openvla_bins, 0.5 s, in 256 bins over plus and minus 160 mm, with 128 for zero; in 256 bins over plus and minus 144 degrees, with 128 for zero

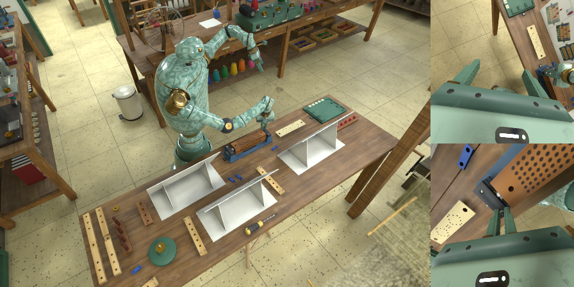R 323 -107 1671, 6 67 74, -100 8 1, 10. L 310 -519 1683, 51 61 60, -10 74 -67, 92. Base. Camera 1279, -6 -67 -74

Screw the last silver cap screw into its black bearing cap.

128 128 128 131 166 170 16 128 128 128 128 128 128 213 128 128 128
